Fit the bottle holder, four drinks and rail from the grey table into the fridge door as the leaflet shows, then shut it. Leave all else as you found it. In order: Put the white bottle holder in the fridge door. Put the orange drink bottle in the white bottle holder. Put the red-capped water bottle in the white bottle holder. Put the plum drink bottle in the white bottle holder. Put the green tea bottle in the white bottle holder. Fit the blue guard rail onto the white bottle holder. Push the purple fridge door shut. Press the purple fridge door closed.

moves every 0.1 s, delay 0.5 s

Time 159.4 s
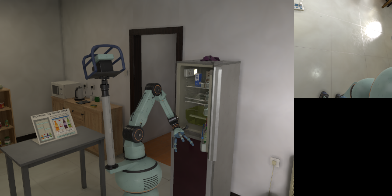C513 R569691697526561425408492462142t500418647i571541647m429541647e510584714

R497507477511522500500
R498506478511522500500
R500504479511523500500
R502503481510522500500
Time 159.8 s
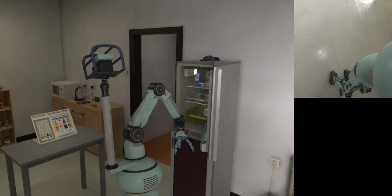C513 R566696686500575434400494493142t500418647i571541647m429541647e516581705

R505502482510522500500
R507501483510523500500
R509499484510523500500
R512497485511523500500
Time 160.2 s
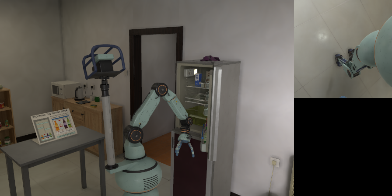C513 R564699677482584448403493522142t500418647i571541647m429541647e521580695

R515496486511522500500
R517495487510522501500
R520494489510522502500
R521493491511522502500
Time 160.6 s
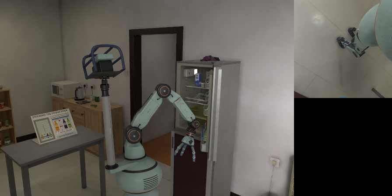C513 R566700669467591474418486556142t500418647i571541647m429541647e527580684

R523492491512522503500
R524491491512522503500
R524491492512521503500
R525490493512521504500
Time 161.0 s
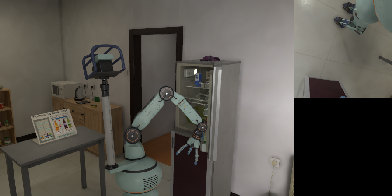C513 R573698664461592501441474577142t500418647i571541647m429541647e532582672

R526490494513521505500
R527490495514521504500
R527490496515520505500
R527490497515519505500
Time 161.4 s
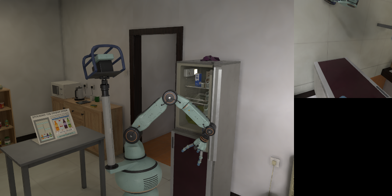C513 R583694662462588530471458586142t500418647i571541647m429541647e538587660

R528490500516519506500
R527490503517517507500
R526491506518515508500
R524492508518513508500
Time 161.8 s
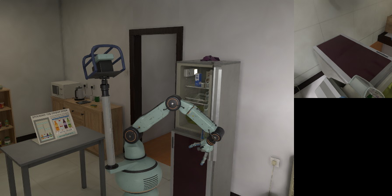C513 R595689660470576557501440580142t500418647i571541647m429541647e544594650

R521493509517510508500
R517495509514507507500
R512497508511505505500
R508498506508504504500
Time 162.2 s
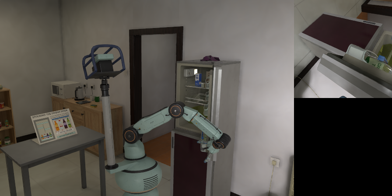C513 R607684661481557580527425561142t500418647i571541647m429541647e549604641

hold
hold
hold
R501500509
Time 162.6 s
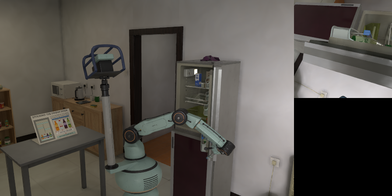C513 R616681666487536592543418538142t500418647i571541647m429541647e554615637

R503500517
R504500523
R504500525
R503500526
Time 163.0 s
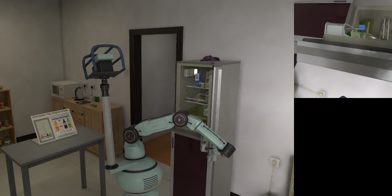C513 R618680667488531594546418533142t500418647i571541647m429541647e555618637

R501500525
R497500522
R493500518
R491500511
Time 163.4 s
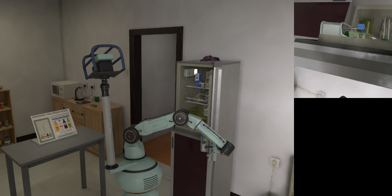C513 R619680674488531594546418533142t500418647i571541647m429541647e556616640

R489500505
R488500502500499500500
R487500501500497500500
R482500501500495500500
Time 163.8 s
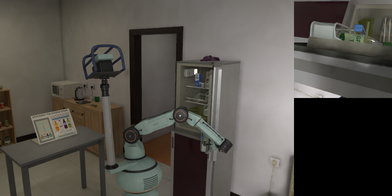C513 R619680684488531594546418533142t500418647i571541647m429541647e556614646

R476500501500493500500m503499501
R469500503500492500500m505497502
R464500506500491500500m506497503
R459500509500489500500
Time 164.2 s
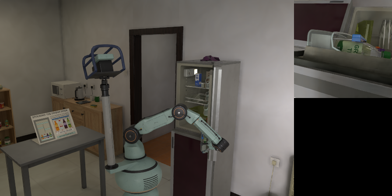C513 R613680687488531594546418533142t500418647i571541647m428542646e554609648

R456500512500489500500m506497503
R455500516500490501500m505497502
R457500520500491501500m505497502
R458500523499491500500m504497501
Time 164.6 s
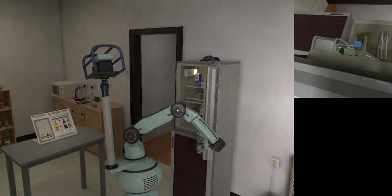C513 R602680688479531593542417537142t500418647i571541647m426543645e552606649

R460500525499492500500m503498501
R461500527500493500500
R463500530500493500500m501499501
R465500533500494500500m500500501
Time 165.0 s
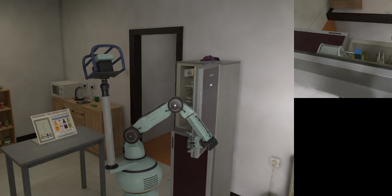C513 R582680693466531589537417543142t500418647i571541647m430541647e548598653

R466500536500495500500m499501500
R468500538
R469500540500497501500m499501499
R471500542
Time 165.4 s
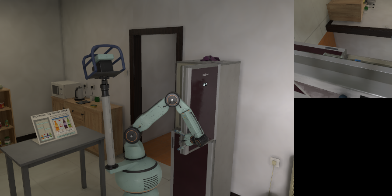C513 R564680704457531585532417547142t500418647i571541647m432539647e542591662

R473500545500499500500
R475500547
R478499547500501500500
R480500549500502500500
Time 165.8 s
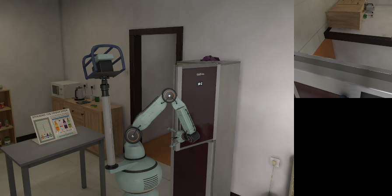C513 R549680720452531582529417548142t500418647i571541647m430540647e537586673

R483500550500503500500
R485500551500503500500
R488500552500504500500
R490499555500506500500
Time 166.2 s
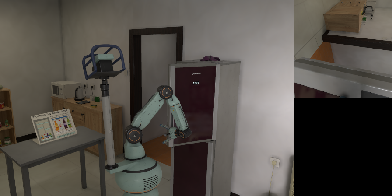C513 R537680740450531581529418549142t500418647i571541647m429541647e530583686

R492499555500506500500
R495500556501507500500
R498500557501508500500
R501500557500509500500
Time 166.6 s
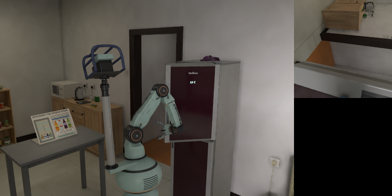C513 R530680759453531582530418548142t500418647i571541647m429541647e523582699

R504500558500510500500
R506500557500510499500
R509499556500511499500
R511499553501511500500
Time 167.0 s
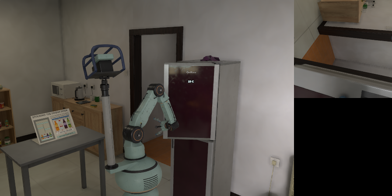C513 R526681786461531587535418545142t500418647i571541647m429541647e515584711

R512500550501511500500
R513500546500511500500
R514499541500510500500
R514499536500509499500
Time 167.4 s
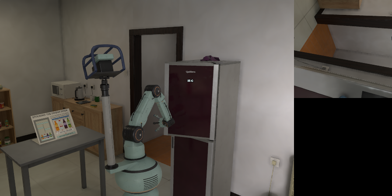C513 R526681808471531590539418541142t500418647i571541647m429541647e509588720

R514499532500509500500
R512500528500509500500
R512500524501507499500
R511500520501506499500
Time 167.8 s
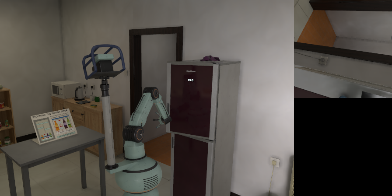C513 R531681833486531594546418534142t500418647i571541647m429541647e506594729

R510499516500505500500
R507499512500504500500
R505499508500503500500
R502500504
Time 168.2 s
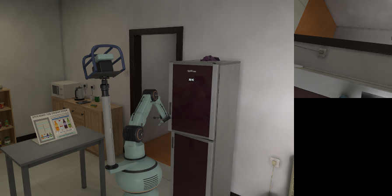C513 R536680846497531595549418529142t500418647i571541647m429541647e504599734

hold
hold
R501500500
hold
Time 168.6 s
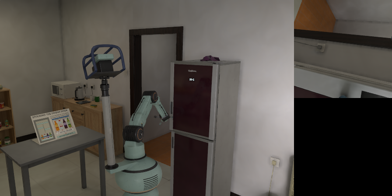C513 R540680852503531595551418525142t500418647i571541647m430540647e504603737

R502500502500501500500
R502500504m499501500
R503500505500501500500
R503500505500502500500
R503500505m499501499
R503500505500501500500
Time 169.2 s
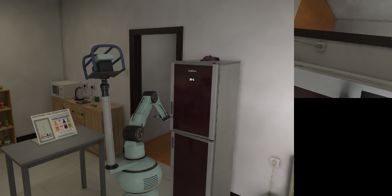C513 R540680853504531595551418525142t500418647i571541647m430540647e504603738

R503500505500501500500
R503500505500502500500
R503500505
R503500504500501500500
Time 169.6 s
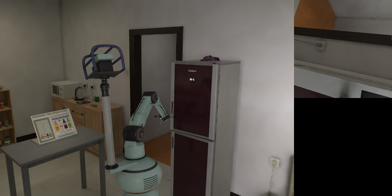C513 R541680855506531595552418524142t500418647i571541647m429541647e504605738

R503500504500502500500m501499501
R503500505
R503500505500501500500
R503500505500501500500
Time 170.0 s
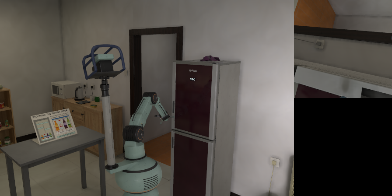C513 R543680857508531595552418523142t500418647i571541647m428542646e504606739

R503500505500502500500
R502500505
R502500505500501500500
R500500500500500500500
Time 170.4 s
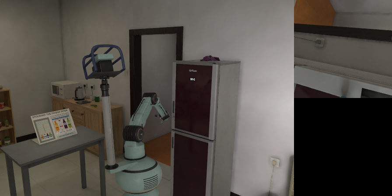C513 R544680859510531594553418522142t500418647i571541647m429541647e504607740

Rm500502499
hold
hold
hold
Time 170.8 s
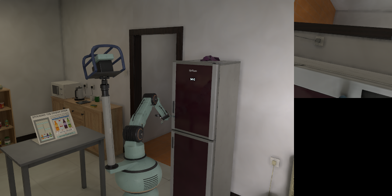C513 R545680861512531594553418521142t500418647i571541647m429540647e504609741

hold
R497500491501501500500
R493500481
R489500472
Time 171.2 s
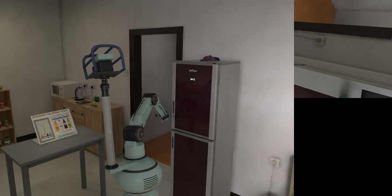C513 R545680861512531594553418520142t500418647i571541647m430541647e504609741

R487501465
R486500460
R485500458
R485501460
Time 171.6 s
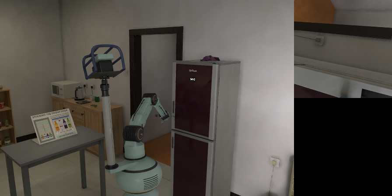C513 R545681860513531594553418520142t500418647i571541647m429541646e503608740

R487501465
R491500473
R494500481
R497501491
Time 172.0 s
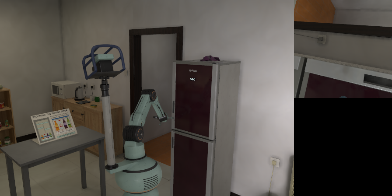C513 R540680845513530594553418519142t500418647i571541647m429541646e500598735

R498501497
hold
hold
hold
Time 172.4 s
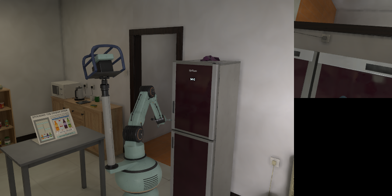C513 R534680830513530594553418519142t500418647i571541647m429541646e498590729

hold
hold
hold
hold
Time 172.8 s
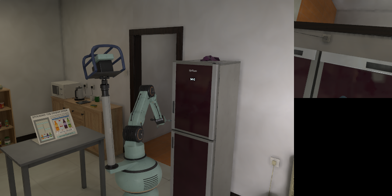C513 R534681827513531594553418519142t500418647i571541647m429541646e497589728

hold
hold
hold
hold
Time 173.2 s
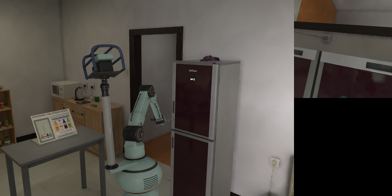C513 R533681827513531594553418519142t500418647i571541647m429541646e497589728

hold
hold
hold
hold
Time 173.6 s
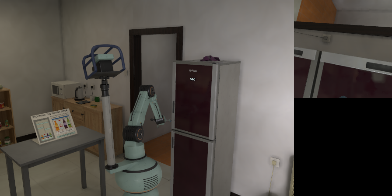C513 R533681827513531594553418519142t500418647i571541647m429541646e497589728

done
